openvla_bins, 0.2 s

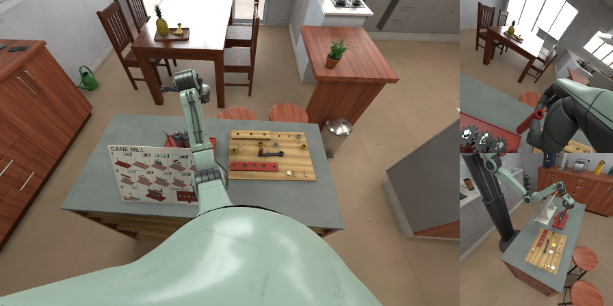R -147 -211 882, -6 55 83, 22 -81 55, 6, tips 23 38 129, 25 72 131, 8 53 77, -14 51 67. Base. Head 11 56. Camera 906, 0 -56 -83

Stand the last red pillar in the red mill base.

91 131 125 128 124 124 0 128 128 128 128 128 128 128 128 128 128 128 128 128 128 128 128 128
